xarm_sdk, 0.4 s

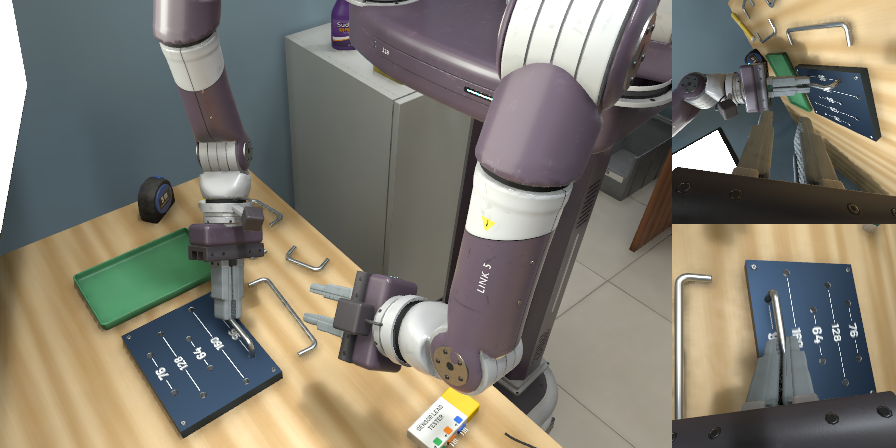R 459 -85 50, 40 46 -79, 91 -7 42, 7. L 421 79 165, 5 -90 -44, 63 37 -68, 24. Camera 731 453 700, -51 -57 -65, -75 67 0
right.set_servo_cartesian([458.8, -84.6, 50.1, 152.2, -26.4, 98.8])
right.set_gripper_position(60)
left.set_servo_cartesian([421.3, 78.7, 165.0, -122.8, 35.4, 162.5])
left.set_gripper_position(215)

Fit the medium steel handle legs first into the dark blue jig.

right.set_servo_cartesian([458.0, -84.6, 43.0, 152.2, -26.4, 98.8])
right.set_gripper_position(0)
left.set_servo_cartesian([421.2, 78.6, 165.1, -122.8, 35.5, 162.5])
